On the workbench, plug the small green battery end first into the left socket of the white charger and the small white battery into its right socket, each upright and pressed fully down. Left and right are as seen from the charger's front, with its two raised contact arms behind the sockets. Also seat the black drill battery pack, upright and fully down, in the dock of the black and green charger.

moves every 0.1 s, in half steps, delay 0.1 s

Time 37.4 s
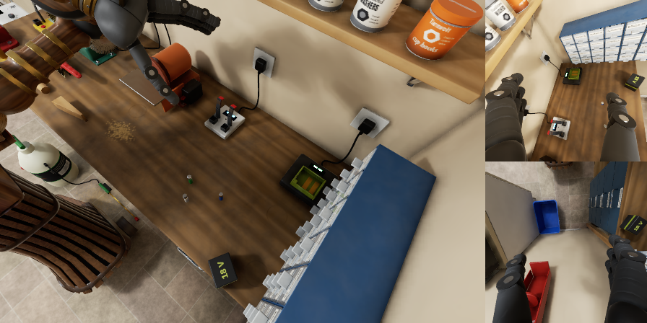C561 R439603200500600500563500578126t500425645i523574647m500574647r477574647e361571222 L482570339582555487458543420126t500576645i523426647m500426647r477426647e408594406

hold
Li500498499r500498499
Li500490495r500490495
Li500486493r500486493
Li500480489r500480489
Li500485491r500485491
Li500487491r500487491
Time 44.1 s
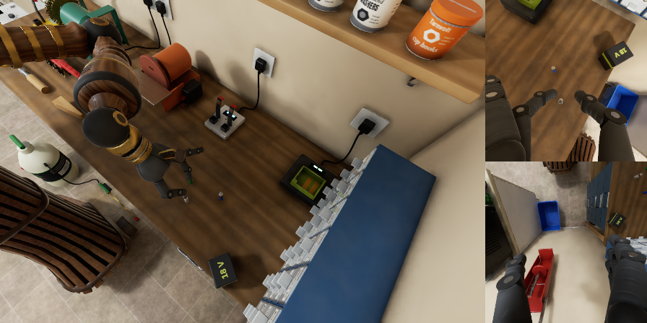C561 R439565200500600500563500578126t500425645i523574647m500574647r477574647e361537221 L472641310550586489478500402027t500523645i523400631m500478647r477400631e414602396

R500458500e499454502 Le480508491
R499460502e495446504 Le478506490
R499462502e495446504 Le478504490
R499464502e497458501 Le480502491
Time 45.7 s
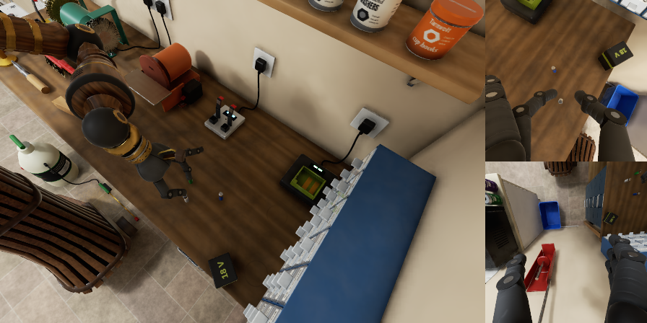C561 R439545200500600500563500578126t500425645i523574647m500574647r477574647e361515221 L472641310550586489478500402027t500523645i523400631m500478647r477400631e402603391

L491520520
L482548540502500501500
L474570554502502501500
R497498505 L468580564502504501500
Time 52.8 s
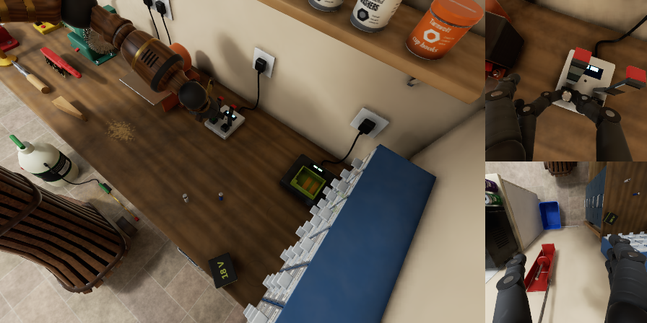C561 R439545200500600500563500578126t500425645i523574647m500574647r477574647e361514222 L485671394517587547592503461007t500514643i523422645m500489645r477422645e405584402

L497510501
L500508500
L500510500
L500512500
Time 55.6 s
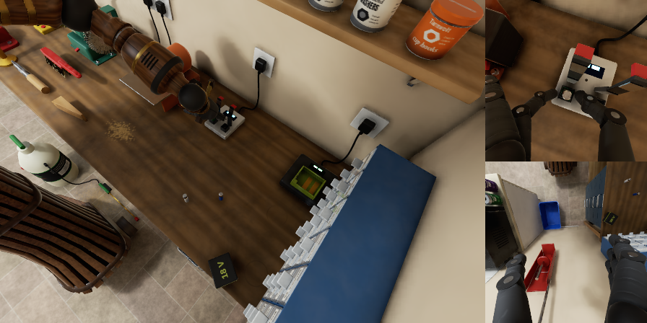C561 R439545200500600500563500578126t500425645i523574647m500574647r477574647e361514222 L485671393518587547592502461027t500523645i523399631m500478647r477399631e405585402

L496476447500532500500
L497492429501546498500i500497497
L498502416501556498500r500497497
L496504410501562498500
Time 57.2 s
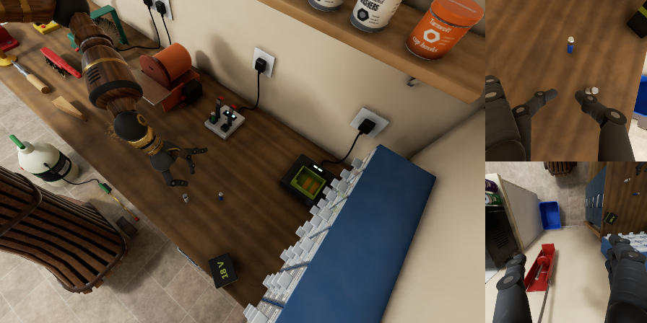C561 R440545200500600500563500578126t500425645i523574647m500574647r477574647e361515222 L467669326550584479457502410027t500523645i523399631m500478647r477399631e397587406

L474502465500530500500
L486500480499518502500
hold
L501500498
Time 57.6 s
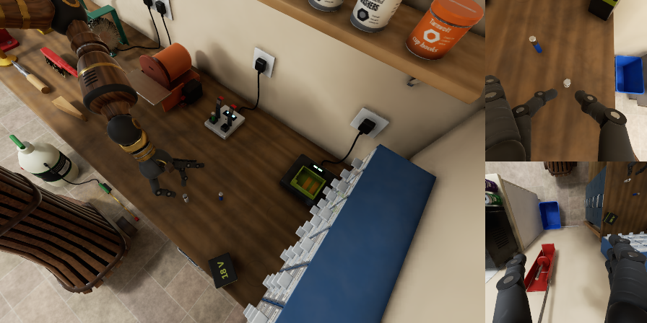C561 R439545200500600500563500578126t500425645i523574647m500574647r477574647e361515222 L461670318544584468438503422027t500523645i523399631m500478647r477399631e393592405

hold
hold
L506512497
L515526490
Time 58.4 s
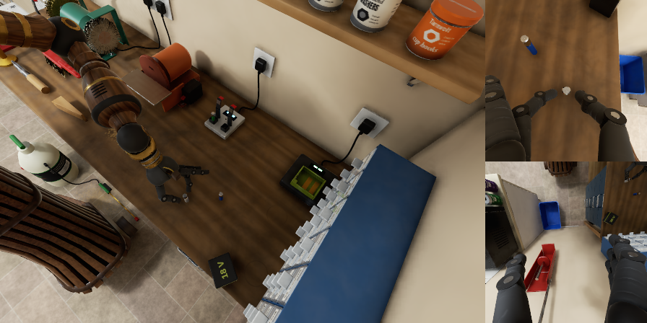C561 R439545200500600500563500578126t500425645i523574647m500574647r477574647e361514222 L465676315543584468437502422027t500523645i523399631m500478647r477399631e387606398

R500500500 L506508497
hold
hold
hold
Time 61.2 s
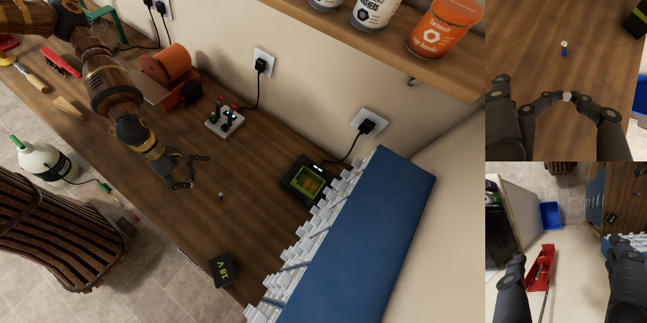C561 R439545200500600500563500578126t500425645i523574647m500574647r477574647e361514222 L471670326551584483465502406006t500514643i523411640m500490644r477411640e394594403

L533490579501436498500
L533490579500438500500i500503502r500503502
L534490582500438500500i500501501r500501500
L535490580500436500500
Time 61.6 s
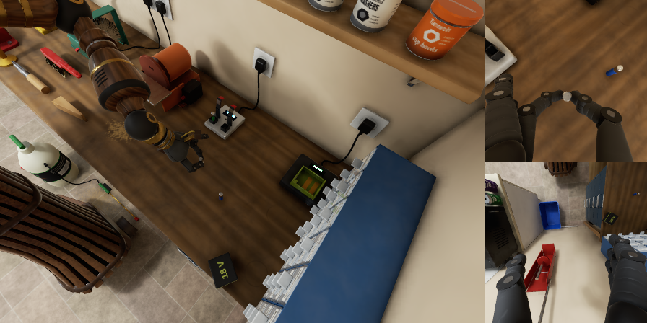C561 R439545200500600500563500578126t500425645i523574647m500574647r477574647e361514222 L478668344554584508511502401006t500514643i523414642m500490644r477414642e399589404

L533490579502436501500i500498499r500501500
L534490577502438501500i500497498r500503502
L536490578502438501500r500504502
L536490578501438498500
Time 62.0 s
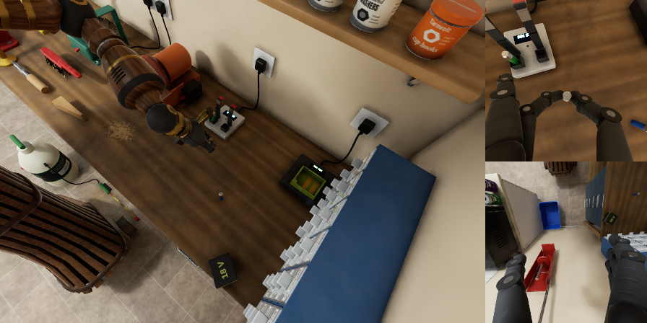C561 R439545200500600500563500578126t500425645i523574647m500574647r477574647e361514222 L486666362544584532556502417006t500514643i523413641m500490644r477416643e402591401

L531494571501448498500
L526502559502464501500r500502500
L523506545502478501500
L515508530r500502501
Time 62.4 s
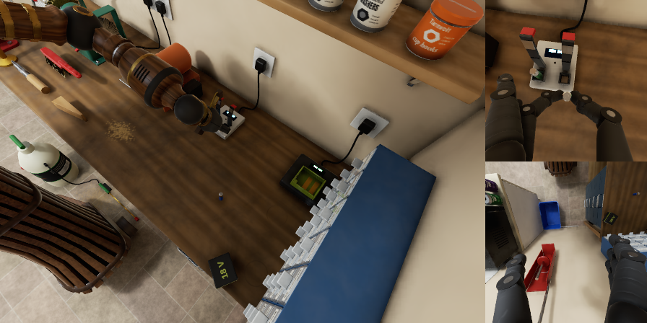C561 R439545200500600500563500578126t500425645i523574647m500574647r477574647e361514222 L493665378528584546583503444006t500514643i523413641m500490644r477420644e405595395

L511504518
L506502510
L501500505
hold
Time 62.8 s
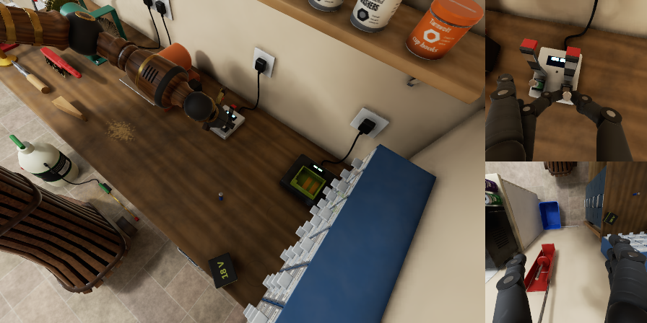C561 R439545200500600500563500578126t500425645i523574647m500574647r477574647e361514222 L496666382526584547585503447006t500514643i523413641m500490644r477422645e406597393

L500500500
hold
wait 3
L502500504
L502500508
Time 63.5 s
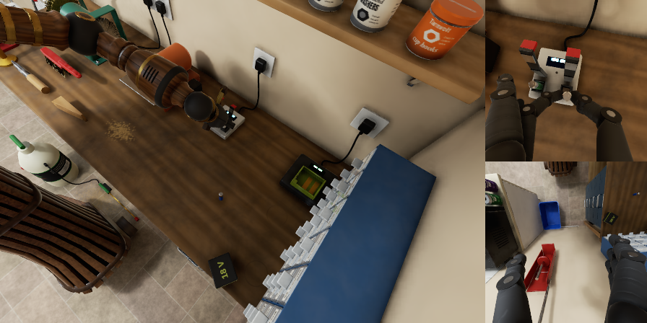C561 R439545200500600500563500578126t500425645i523574647m500574647r477574647e361514222 L496667383526584547585503447006t500514643i523413641m500490644r477422645e406597393

L504502509
L504504509
L501506505
L499508502
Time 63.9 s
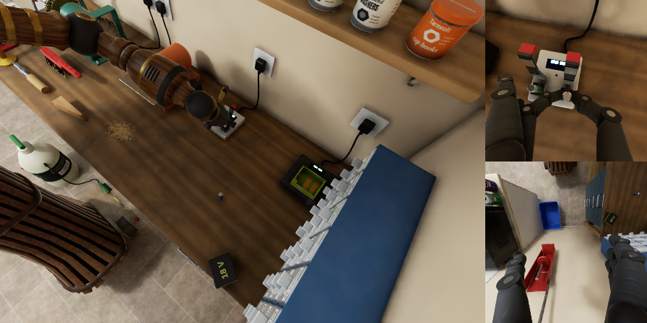C561 R439545200500600500563500578126t500425645i523574647m500574647r477574647e361514222 L497667384526584547585503447006t500514643i523413641m500490644r477422645e406597393

L500510500
L500510500
L500510500
L499510502
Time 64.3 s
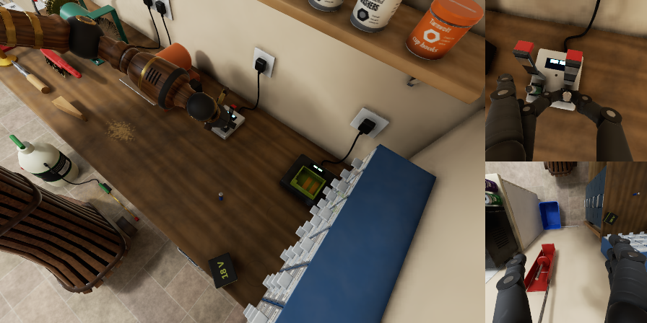C561 R439545200500600500563500578126t500425645i523574647m500574647r477574647e361514222 L497670385526584547585503447006t500514643i523413641m500490644r477422645e406599392

L497510501
L498510499
L500510500
L500510500
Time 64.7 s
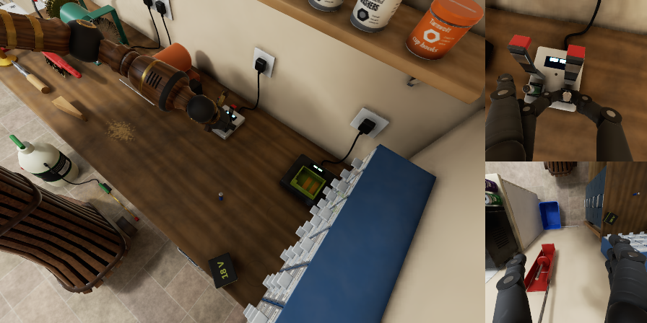C561 R439545200500600500563500578126t500425645i523574647m500574647r477574647e361514222 L497672385526584547585503447006t500514643i523413641m500490644r477422645e405601391

L500510500
L498512499
L500500500500500500500
hold
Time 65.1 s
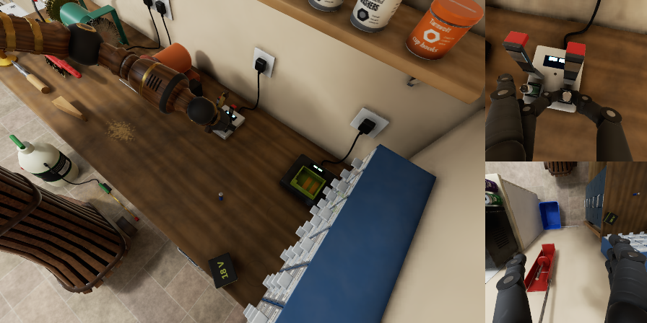C561 R439545200500600500563500578126t500425645i523574647m500574647r477574647e361514222 L497673385527584548585503447006t500514643i523413641m500490644r477422645e405602389

L501502503
hold
hold
hold
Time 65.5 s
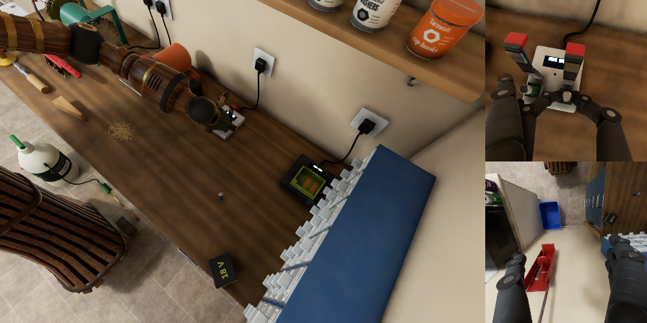C561 R439545200500600500563500578126t500425645i523574647m500574647r477574647e361514222 L497673385527584548585503447006t500514643i523413641m500490644r477422645e405602390

Lt500477489m500533480
Lt500490496i500499500m500515493
L500500500t500501500m500500501
Lt500502500m500499500
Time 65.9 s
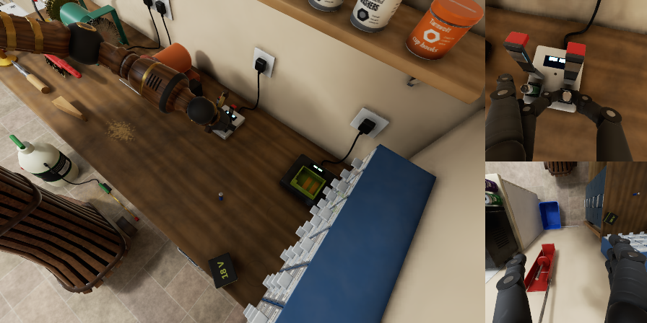C561 R439545200500600500563500578126t500425645i523574647m500574647r477574647e361514222 L497673385527584548585503447007t500514643i523413641m500489644r477422645e405602390

Lt500503500m500498500
Lt500503500i500502501m500497500
Lt500503500m500497500
Li500501501m500497500r500498499
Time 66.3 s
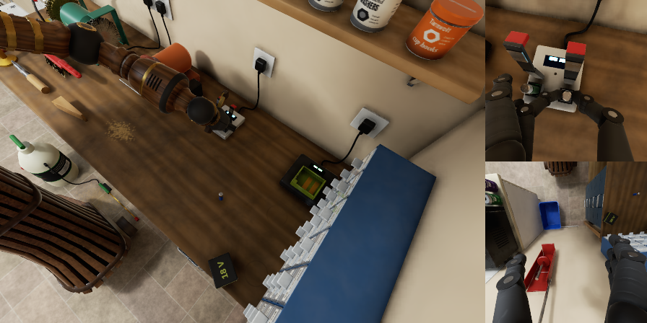C561 R439545200500600500563500578126t500425645i523574647m500574647r477574647e361514222 L497673385527584548585503447013t500517643i523413641m500486645r477422645e405602390

Lt500503501i500492495m500495501r500487493
Lt500503501i500489492m500495501r500482489
Lt500503501i500492495m500495501r500482488
Lt500503501i500496497r500488491
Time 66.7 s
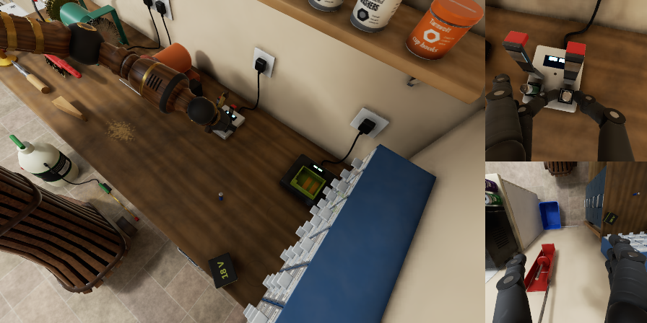C561 R439545200500600500563500578126t500425645i523574647m500574647r477574647e361514222 L497673385527584548585503447021t500520644i523408638m500482646r477412640e405602390

L499498502i500492493r500492494
L499496502
L498494499i500494495r500498498
L493474492i500496497r500499499
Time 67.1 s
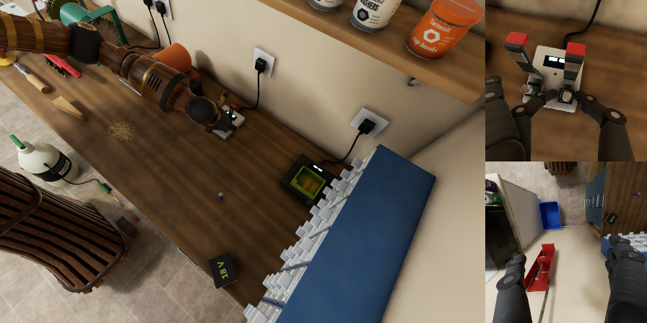C561 R440545200500600500563500578126t500425645i523574647m500574647r477574647e361514222 L497673385527584548585503447026t500523645i523401632m500479646r477398630e405601390

L488448481498498499500
L493444464482486499500r500497497
L500458447462470499500
L507468435445456499500
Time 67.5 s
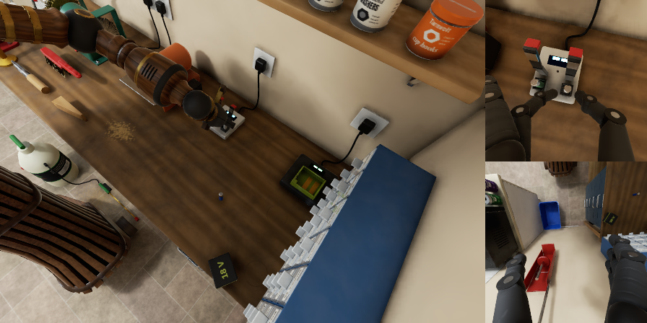C561 R439545200500600500563500578126t500425645i523574647m500574647r477574647e361514222 L495665381525586544587500451026t500523645i523398630m500479646r477399631e407595394

L506472430438446499500
L505472427435442502500
L504470424434440503500
R498498503 L504472424435438504500
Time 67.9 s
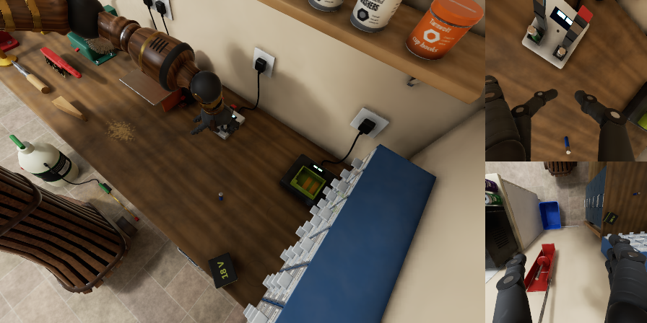C561 R440545200500600500563500578126t500425645i523574647m500574647r477574647e361514222 L496659365515598512598486490026t500523645i523398630m500479646r477400631e411585396

L508476422436440507500
L511478416435440509500
L515480414434440511500
L515482417435442513500
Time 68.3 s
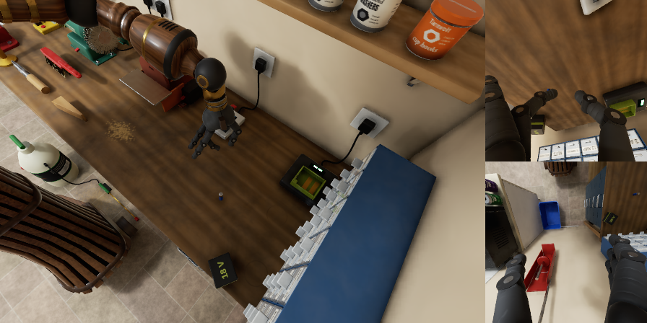C561 R439545200500600500563500578126t500425645i523574647m500574647r477574647e361514222 L497653347515595472592497539026t500523645i523398630m500479646r477400631e413580398

L515484417435442513500
L516486419435442513500
L515486421434442515500
L514486423434444515500
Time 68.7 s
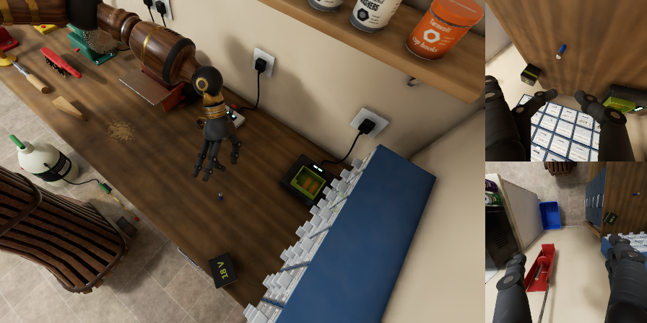C561 R439545200500600500563500578126t500425645i523574647m500574647r477574647e361514222 L501649328525575439567532567026t500523645i523398630m500479646r477400631e411584398

L512490426432444514500
L511490433431444516500
L509490436433444517500
R497498501 L505486438433444517500
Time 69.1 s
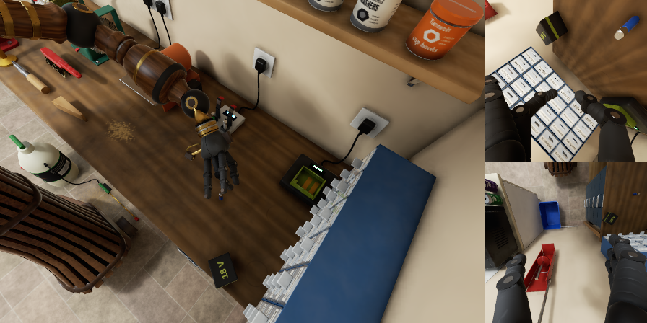C561 R440545200500600500563500578126t500425645i523574647m500574647r477574647e361514222 L504646311547545424532571562026t500523645i523398630m500479646r477400631e405595396

L502482441434444515500
R500500500 L500480444434444515500
L499478446434444518500
R501500498 L498472448434446518500
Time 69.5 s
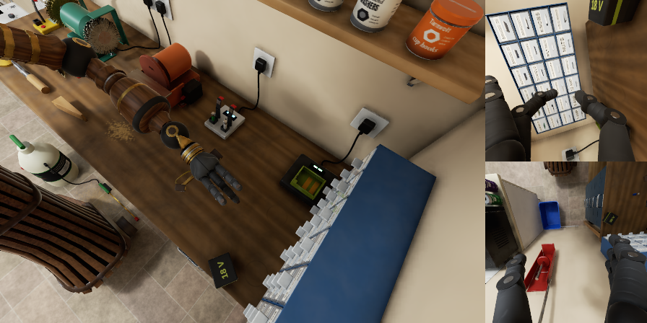C561 R439545200500600500563500578126t500425645i523574647m500574647r477574647e361516221 L505642299573517434502596526026t500523645i523398630m500479646r477400631e395613386

L494464450434446518500
L489460455435446521500
L488460456436446523500
L485460454435448525500
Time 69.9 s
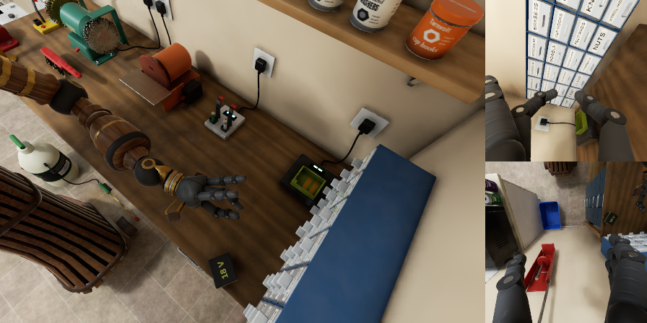C561 R440545200500600500563500578126t500425645i523574647m500574647r477574647e361515221 L505635289593504464486596474026t500523645i523398630m500479646r477400631e385630366

L483460453437450526500
L482460451436452530500
L481462448437454533500
L476464440438454536500
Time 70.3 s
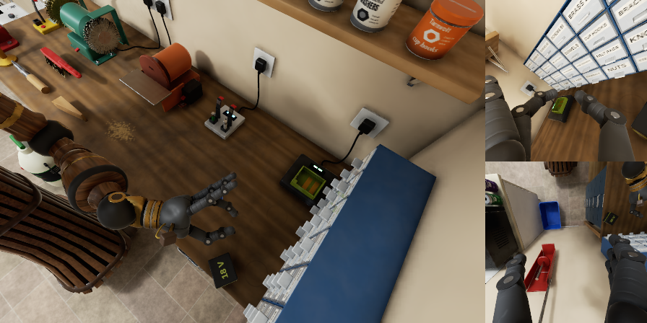C561 R439545200500600500563500578126t500425645i523574647m500574647r477574647e361513222 L502627280599515497488568428026t500523645i523398630m500479646r477400631e380638336

L474462437438454540500
L473460431441454542500
L473460431445456544500
L476462440453458542500
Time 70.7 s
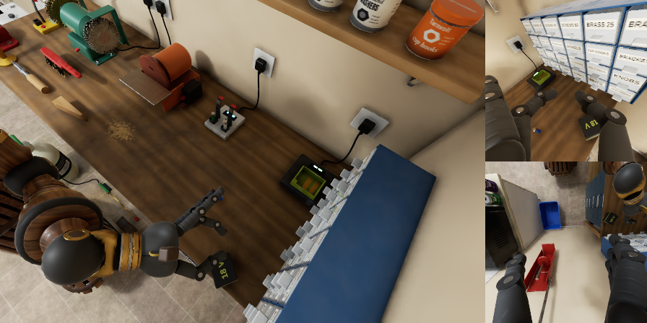C561 R439545200500600500563500578126t500425645i523574647m500574647r477574647e361513222 L496619267587546516504526403026t500523645i523398630m500479646r477400631e385631305

L483464458465462537500
L489472475476468530500
L493478489483474522500
R498498503 L495486497490484513500
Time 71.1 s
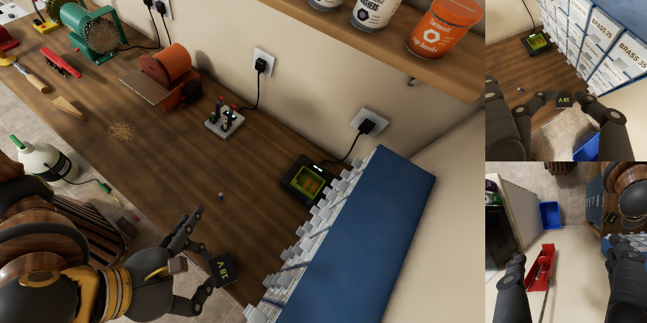C561 R439545200500600500563500578126t500425645i523574647m500574647r477574647e361513222 L492613256566572521528502404026t500523645i523398630m500479646r477400631e398618290

hold
L498500499
hold
hold
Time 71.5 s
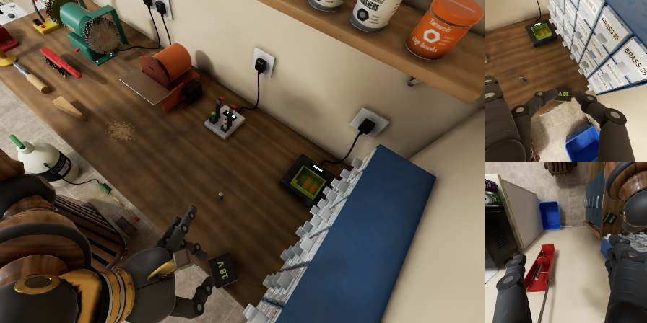C561 R439545201500600500563500578126t500425645i523574647m500574647r477574647e361514222 L491611256560577522535500406026t500523645i523398630m500479646r477400631e401614288

hold
hold
L500500504
L501500505
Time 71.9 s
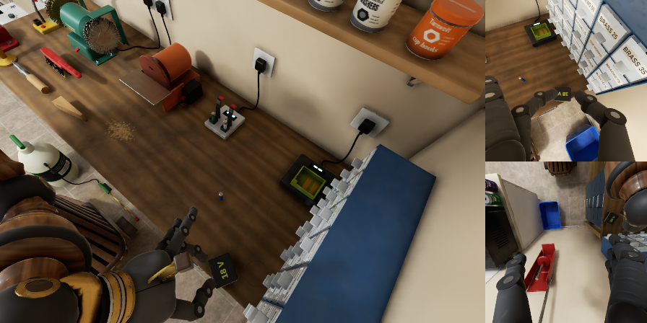C561 R439545200500600500563500578126t500425645i523574647m500574647r477574647e361514222 L491611256560577522535500406026t500523645i523398630m500479646r477400631e401614288

hold
hold
hold
hold
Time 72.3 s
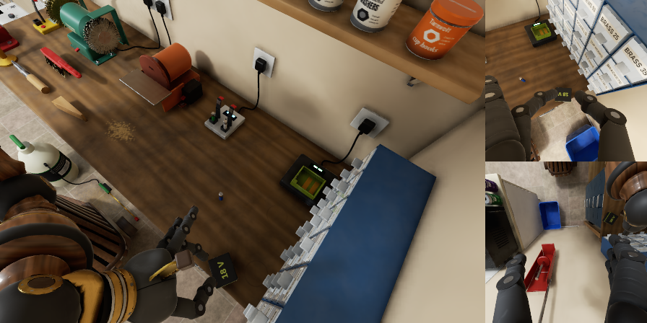C561 R439545200500600500563500578126t500425645i523574647m500574647r477574647e361514222 L491611256560577522535500406026t500523645i523398630m500479646r477400631e401614289

Re504514498
hold
Re501508498
Re499504502
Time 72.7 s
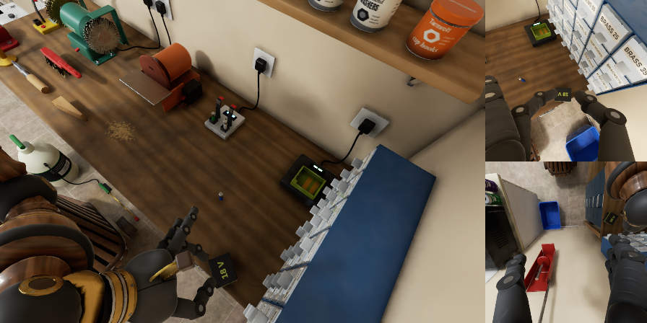C561 R439545200500600500563500578126t500425645i523574647m500574647r477574647e361516221 L491612256560577522535500406026t500523645i523398630m500479646r477400631e401615288

R497500501e500504500 L499498502e503502499
Re499502502 L500500500
R500500500
hold
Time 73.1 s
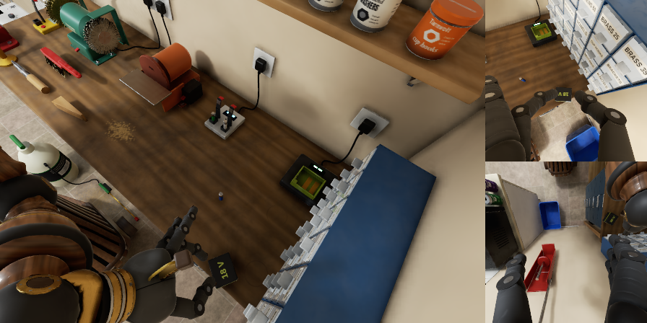C561 R439545200500600500563500578126t500425645i523574647m500574647r477574647e361516221 L491611256560577522535500406026t500523645i523398630m500479646r477400631e401615288

hold
R497500501
R497504501e497500501 L498504499e498506499
R498512499e497512501 L500514500e500516500
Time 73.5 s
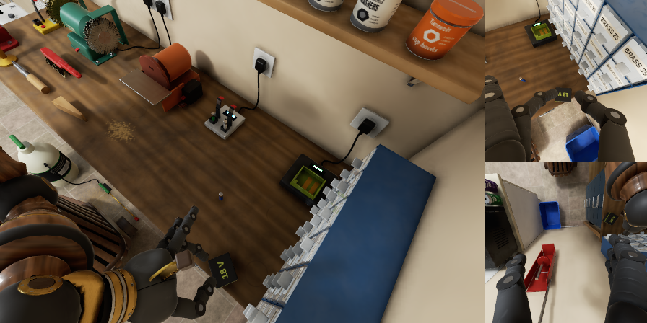C561 R439545200500600500563500578126t500425645i523574647m500574647r477574647e361516221 L491611256560577522535500406026t500523645i523398630m500479646r477400631e401615288

R500524500e500526500 L500526500e500528500
R500536500e496528502 L500534500e500536500
R500544500e492522507 L500544500e500542500
R499548502e492520507 L500548500e497544501
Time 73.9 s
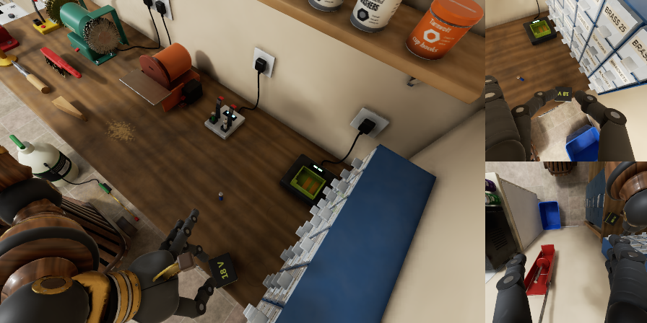C561 R439551200500600500563500578126t500425645i523574647m500574647r477574647e361521221 L491617256560577522535500406026t500523645i523398630m500479646r477400631e401620288

R499544502e495530504 L499546502e497544501
R497540501e499538502 L497540501e499542502
R498538499e500540500 L500538500e500540500
R500540500e500542500 L500540500e500540500
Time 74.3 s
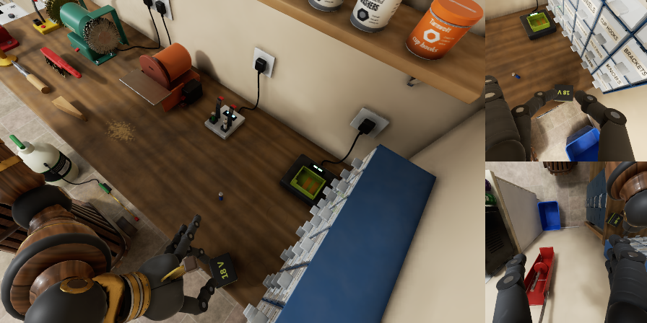C561 R439561200500600500563500578126t500425645i523574647m500574647r477574647e360527222 L491627256560577522535500406026t500523645i523398630m500479646r477400631e401630289

R500542500e500542500 L500542500e500542500
R499542502e500542500 L499542502e500544500
R499542502e500544500 L499542502e500544500
R497538501e500542500 L499538502e500542500
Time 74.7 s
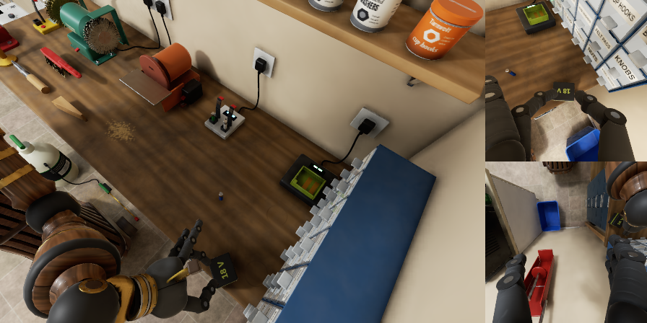C561 R439570200500600500563500578126t500425645i523574647m500574647r477574647e360536222 L491636256560577522535500406026t500523645i523398630m500479646r477400631e401639289

R497538501e500542500 L497538501e500540500
R497540501e500540500 L497538501e500540500
R498542499e500542500 L499542497e498542499
R499544497e500542500 L500544496e499542497
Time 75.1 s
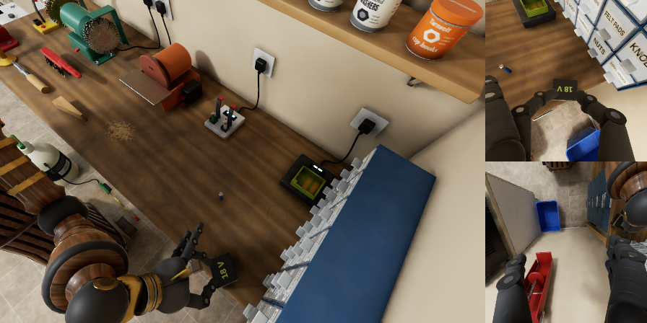C561 R439579201500600500563500578126t500425645i523574647m500574647r477574647e360545222 L491645257560577522535500406026t500523645i523398630m500479646r477400631e401648289

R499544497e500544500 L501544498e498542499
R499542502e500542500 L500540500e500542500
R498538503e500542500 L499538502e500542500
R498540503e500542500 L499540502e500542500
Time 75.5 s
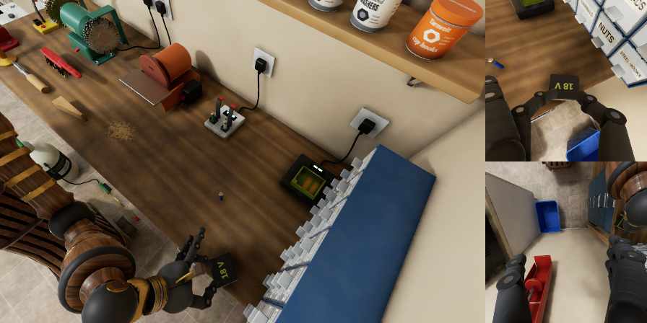C561 R439589200500600500563500578126t500425645i523574647m500574647r477574647e360555222 L491655256560577522535500406026t500523645i523398630m500479646r477400631e401657289

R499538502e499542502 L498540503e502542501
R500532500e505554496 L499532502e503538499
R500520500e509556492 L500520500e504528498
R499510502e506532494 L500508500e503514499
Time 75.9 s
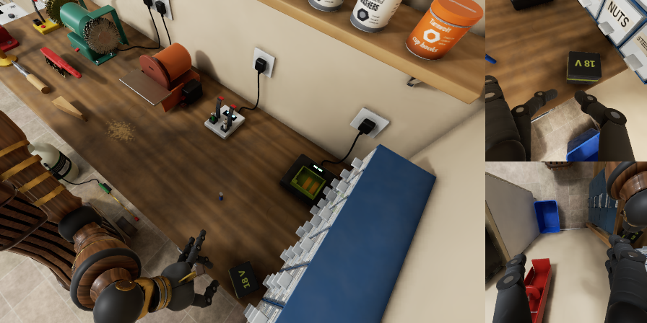C561 R439597200500600500563500578126t500425645i523574647m500574647r477574647e361565222 L491663256560577522535500406026t500523645i523398630m500479646r477400631e401666288

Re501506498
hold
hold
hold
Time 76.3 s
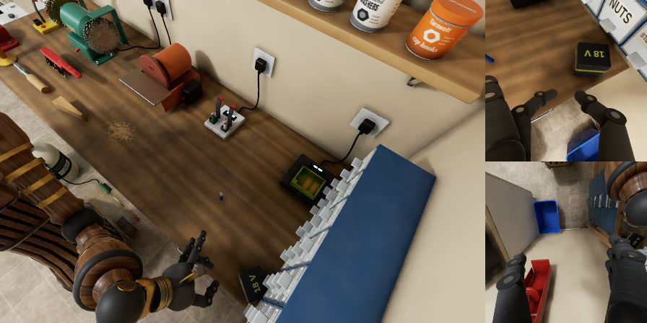C561 R439598200500600500563500578126t500425645i523574647m500574647r477574647e361569221 L491664256560577522535500406026t500523645i523398630m500479646r477400631e402668288

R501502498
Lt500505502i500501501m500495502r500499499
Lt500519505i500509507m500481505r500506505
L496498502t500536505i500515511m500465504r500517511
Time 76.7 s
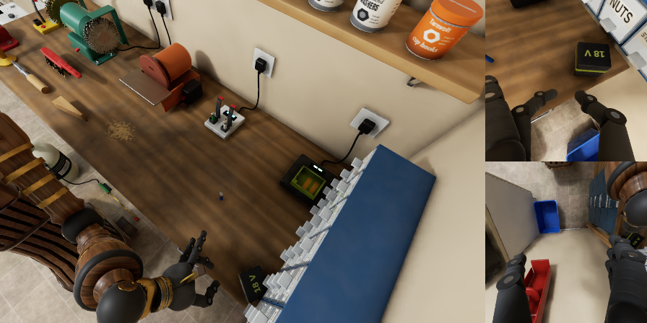C561 R439598200500600500563500578126t500425645i523574647m500574647r477574647e361569221 L492665256560577522535500406028t500524645i523398630m500478647r477400632e402668288

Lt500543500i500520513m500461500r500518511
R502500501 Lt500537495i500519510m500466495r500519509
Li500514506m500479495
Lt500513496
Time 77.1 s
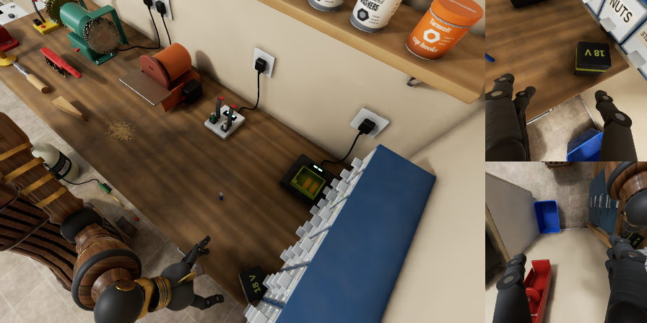C561 R439598200500600500563500578126t500425645i523574647m500574647r477574647e361570221 L491664256560577522535500406109t500563649i523418644m500437650r477421646e401668288

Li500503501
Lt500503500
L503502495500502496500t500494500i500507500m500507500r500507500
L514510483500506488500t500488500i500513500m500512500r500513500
